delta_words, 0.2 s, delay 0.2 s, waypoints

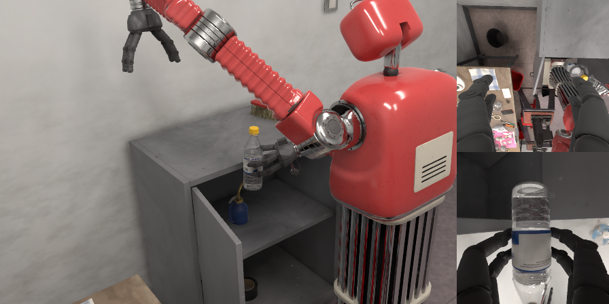R 37 705 1385, -95 30 -3, 3 0 -100, 53, tips 19 -36 146, 18 32 146, -18 31 146, -18 -34 146. L -242 326 1324, 7 99 -10, 83 0 56, 126, tips 18 74 147, 18 -74 147, -18 -74 147, -18 74 147. Camera 1143, -3 43 90, 100 6 0

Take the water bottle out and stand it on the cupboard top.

R up 41 tipaway 0 close 15t500527493i501461484m501464486r501536488 L right 5 up 52 near 7 tipnear 1 tipright 1
